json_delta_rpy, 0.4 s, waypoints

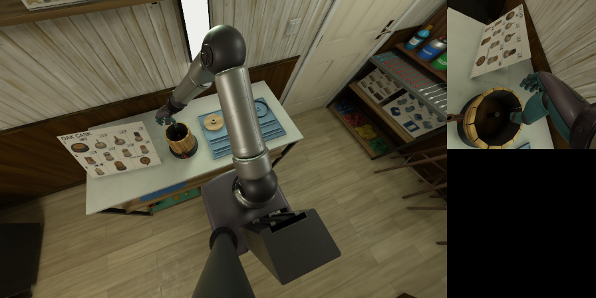R 552 250 238, 2 0 -100, 53 85 1, 67, tips 15 7 125, 21 89 125, 4 90 126, -13 91 122, -27 82 111. Base. Camera 1 134 918, 41 -15 -90, -35 -94 0

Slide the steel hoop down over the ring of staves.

{"arm": {"position": {"x": 9.7, "y": -110.6, "z": -5.5}, "rotation": {"roll": 0.0, "pitch": 0.0, "yaw": -21.2}, "grip": 0.37, "thumb": {"thumb_x": 0.0, "thumb_y": 16.4, "thumb_z": 0.1}, "index": {"index_x": 0.0, "index_y": -18.3, "index_z": 0.2}, "middle": {"middle_x": 0.0, "middle_y": -19.9, "middle_z": 0.0}, "ring": {"ring_x": 0.0, "ring_y": -19.9, "ring_z": -0.1}, "little": {"little_x": -0.3, "little_y": -14.5, "little_z": -1.2}}}
